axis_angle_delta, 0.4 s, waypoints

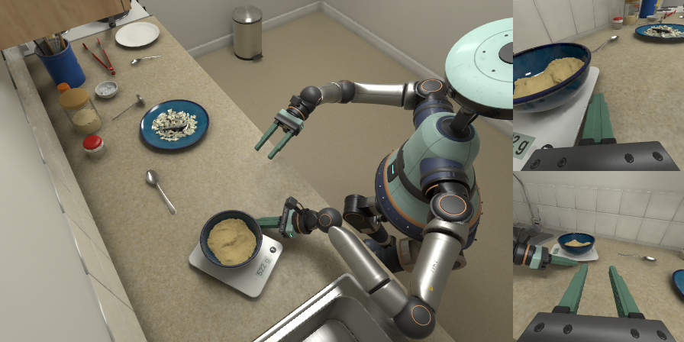R 562 119 131, 48 83 -27, 86 -50 -1, 40. L 562 303 18, 89 -3 -46, -4 -100 -1, 0. Camera 463 752 908, 11 -58 -81, -98 -19 0

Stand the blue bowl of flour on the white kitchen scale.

right position: 0.0 0.0 0.0
left position: 1.2 3.9 0.0; rotation: -0.09 -0.01 -1.00 0.5
